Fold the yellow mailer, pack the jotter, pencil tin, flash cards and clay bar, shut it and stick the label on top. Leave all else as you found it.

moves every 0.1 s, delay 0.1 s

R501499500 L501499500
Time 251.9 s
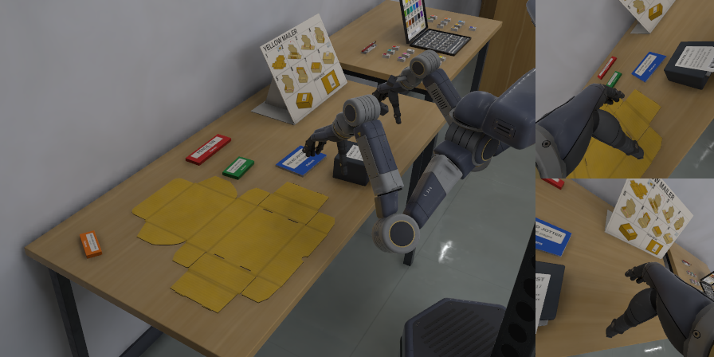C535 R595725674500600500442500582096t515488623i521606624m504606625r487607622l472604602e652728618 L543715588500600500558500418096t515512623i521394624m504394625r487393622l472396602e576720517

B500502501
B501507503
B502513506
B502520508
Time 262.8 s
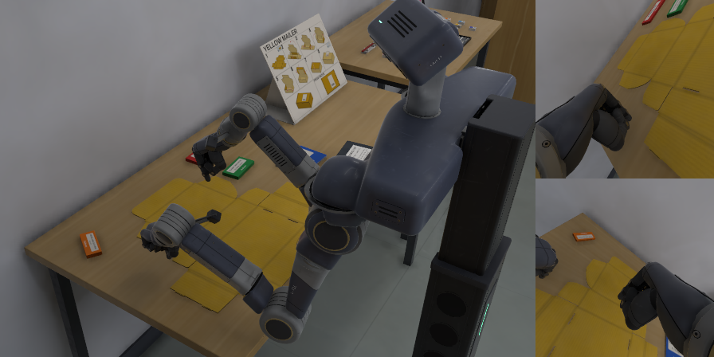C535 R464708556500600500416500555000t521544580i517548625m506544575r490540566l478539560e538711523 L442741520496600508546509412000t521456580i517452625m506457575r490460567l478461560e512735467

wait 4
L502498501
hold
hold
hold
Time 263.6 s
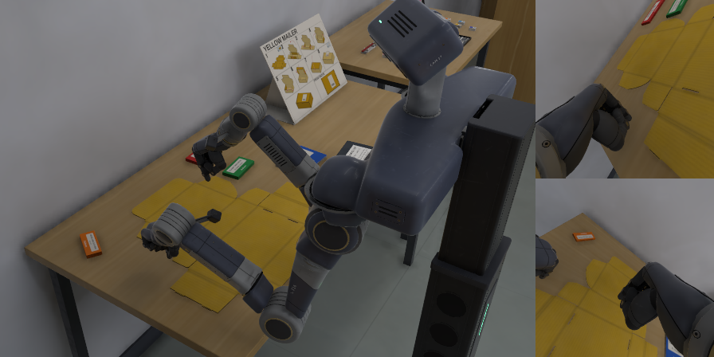C535 R464708556500600500416500555000t521544580i517548625m506544575r490540566l478539560e538711523 L442741520496600508546509412000t521456580i517452625m506457575r490460567l478461560e512735468

R501500501
R502501504500499500500
R502504511500498499500
R503508519500497498500e499505516
R505511526500495498500e500509523
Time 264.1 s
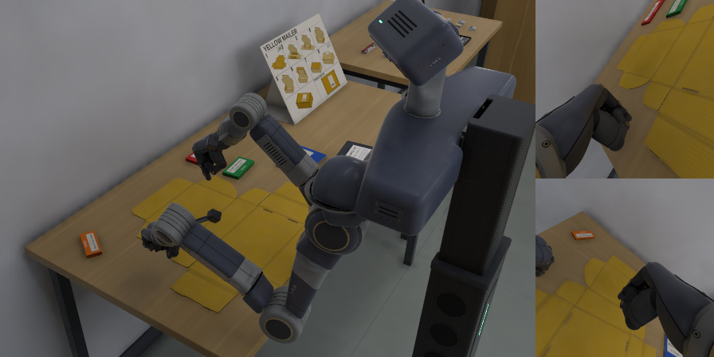C535 R465710560502600500415502552000t521544580i517548625m506544575r490540566l478539560e538712527 L442741520496600508546509412000t521456580i517452625m506457575r490460567l478461560e512734468

R507514532501494498500e502510526
R510516537501493498500e504511529
R513518541500491498500e506512532 L502499500
R517521545500491498500e509513534
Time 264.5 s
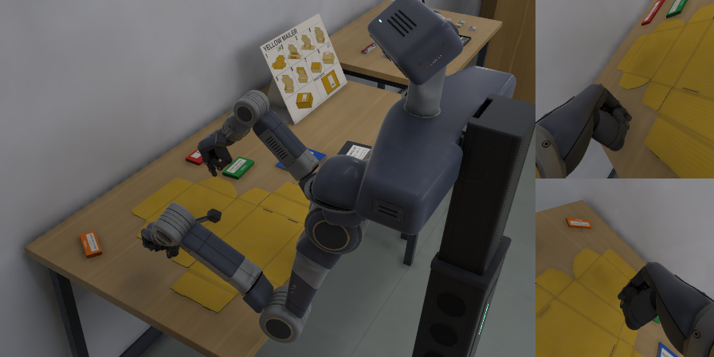C535 R468717577506600502410504542000t521544580i517548625m506544575r490540566l478539560e539717540 L442741520496600508546509412000t521456580i517452625m506457575r490460567l478461560e512734467

R521522546500490499500e513514535
R526522546499490499500e517514535
R530522545499490500500e521513533
R532521542499490502500e524513529
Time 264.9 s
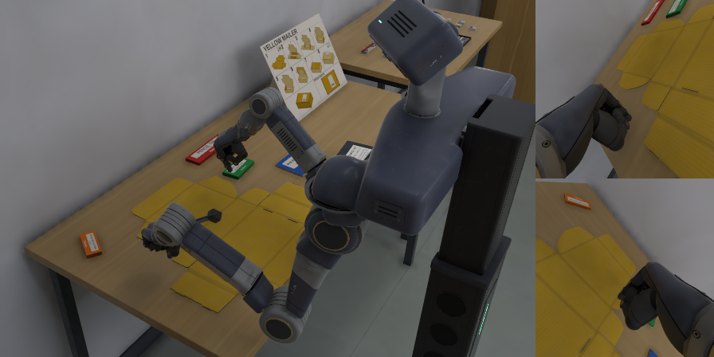C535 R477726595507600502405506530000t521544580i517548625m506544575r490540566l478539560e544721551 L442741520496600508546509412000t521456580i517452625m506457575r490460567l478461560e512735467

R533520538499490503500e525512525
R534519533499491503500e526511521
R534516528499492504500e526510517
R533514524499493505500e524509513
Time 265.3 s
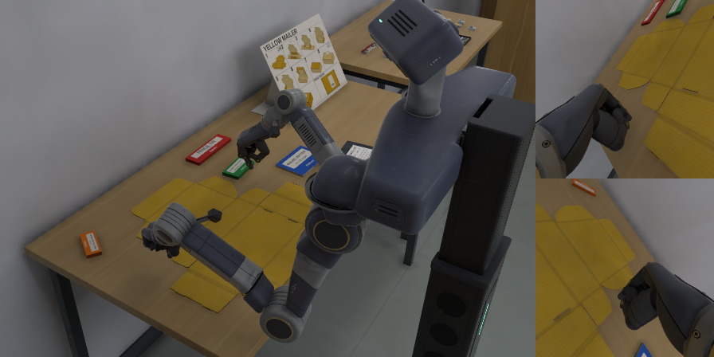C535 R491735611503600501401503516000t521544580i517548625m506544575r490540566l478539560e555727563 L442741520496600508546509412000t521456580i517452625m506457575r490460567l478461560e512734467

R530512520499494505500e522508509
R526509515500495505500e519506506
R521506511500496505500e516505504
R516504508500498504500e512504503
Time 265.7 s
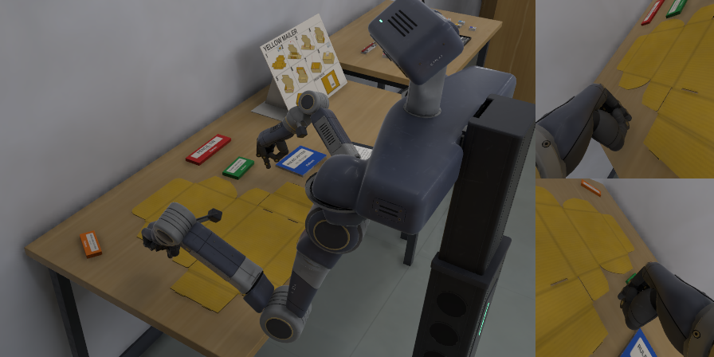C535 R503740620495600500400495507000t521544580i517548625m506544575r490540566l478539560e566731567 L442741520496600508546509412000t521456580i517452625m506457575r490460567l478461560e512734467

R512503505500499502500
R507501502500499501500
hold
R501500500
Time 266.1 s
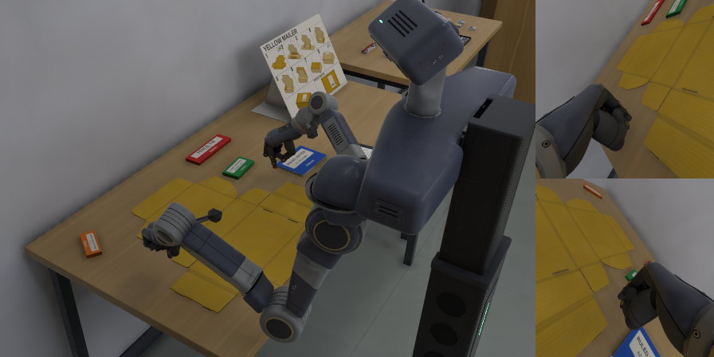C535 R507741622491600500400491504000t521544580i517548625m506544575r490540566l478539560e569732568 L442741520496600508546508412000t521456580i517452625m506457575r490460567l478461560e512735468

hold
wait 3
R501498499
hold
hold
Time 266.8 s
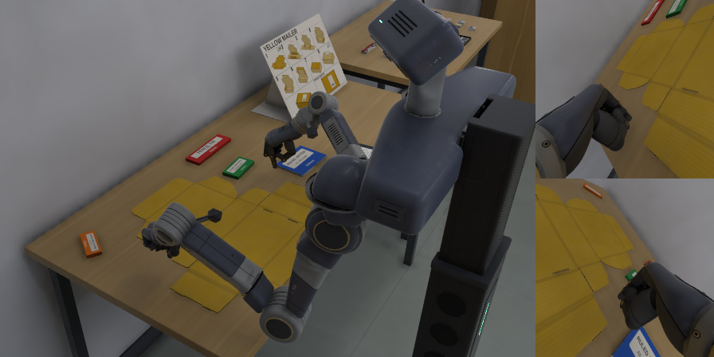C535 R507741622492600500400492505000t521544580i517548625m506544575r490540566l478539560e569732568 L442741520496600508546509412000t521456580i517452625m506457575r490460567l478461560e512735468

R501502500 L501501500
R501512500501500501500 L501512500
R501524500 L501524501
R501529500 L501529501
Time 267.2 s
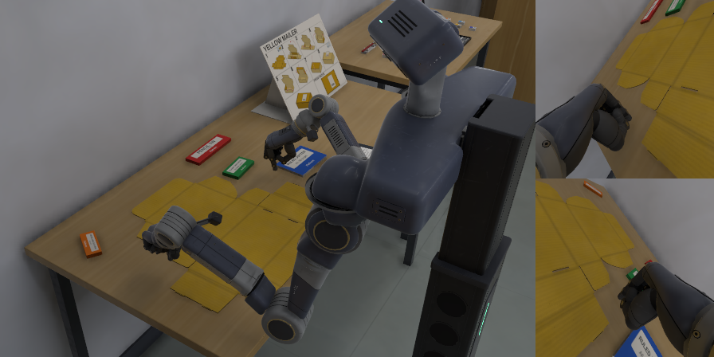C535 R507746622491600501401491505000t521544580i517548625m506544575r490540566l478539560e571733565 L442746520496600507546508412000t521456580i517452625m506457575r490460567l478461560e515735467

R501528500 L501528500
R501524500 L501523499
R501518499 L501517499
R501509499 L500509499
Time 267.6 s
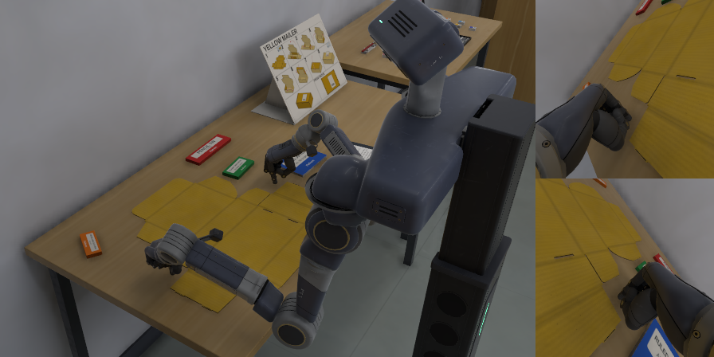C535 R507757622491600501401491505000t521544580i517548625m506544575r490540566l478539560e574735563 L442756521496600507546508411000t521456580i517452625m506457575r490460567l478461560e518737465

hold
hold
R507501495 L507500495
R513501489i499500500 L513500490i500501500
